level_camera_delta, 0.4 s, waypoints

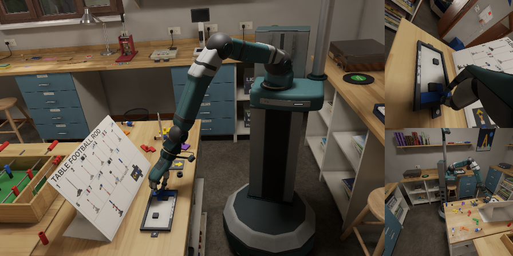R -197 774 845, -10 99 7, -74 -2 -67, 2, tips 15 34 124, 16 58 126, 6 44 70. Base. Camera 1608, -5 51 86, 100 9 0

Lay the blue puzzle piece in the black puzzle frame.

R500500500500500500509t500495500i499508499m500500502 B500500500
